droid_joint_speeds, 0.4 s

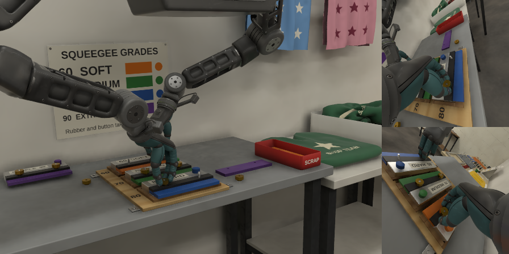R joints 42 39 -94 103 74 -40 -53, 280 -36 902, 0 0 -100, -31 95 0, 30, tips 14 24 124, 24 70 125, 6 69 125, -10 40 65. L joints -18 56 -72 127 -19 -34 25, 60 86 901, 0 1 -100, -40 92 0, 17, tips 14 -31 124, 23 -64 125, 6 -61 125, -10 -43 56. Torso joints 576. Base. Camera -773 578 1236, 80 -56 -21, -58 -82 -3

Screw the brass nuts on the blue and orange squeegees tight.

[0.22, -0.39, -0.08, -0.41, 0.53, -0.81, -1.35, 0.77, 0.002, 0.010, 0.000, 0.000, -0.013, 0.000, -0.001, -0.013, 0.001, 0.000, 0.000, 0.000, 1.33, -0.03, -1.00, -0.05, 1.65, 0.00, -1.78, 0.98, 0.000, 0.000, 0.000, 0.000, 0.000, 0.000, 0.000, 0.000, 0.000, 0.000, 0.000, 0.000, 0.000, 0.000, 0.000, 0.000]
